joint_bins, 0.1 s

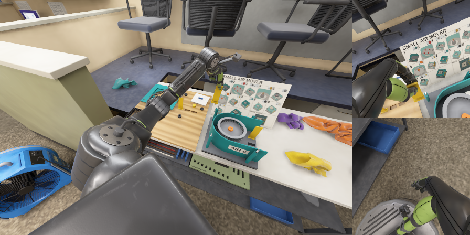R joints -31 14 0 63 85 -17 0, 141 -260 500, 16 70 -69, 54 -65 -53, 96, tips 15 -12 123, 21 106 124, 4 106 125, -13 107 122, -28 104 102. L joints 53 38 -18 84 35 -87 46, 627 352 1059, 17 -29 -94, -87 -50 -1, 2, tips 15 -38 124, 23 -54 125, 6 -55 125, -10 -43 56, -22 -42 51. Torso joints 455. Base. Head 50 47. Camera 72 62 1424, 44 53 -73, 77 -64 0

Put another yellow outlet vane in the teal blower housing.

128 128 128 128 128 128 128 255 128 128 128 128 128 128 128 128 128 128 128 128 128 128 128 130 120 123 130 121 125 136 0 128 128 128 128 128 128 128 128 128 128 128 128 128 128 128 128 128 128 128 128 128
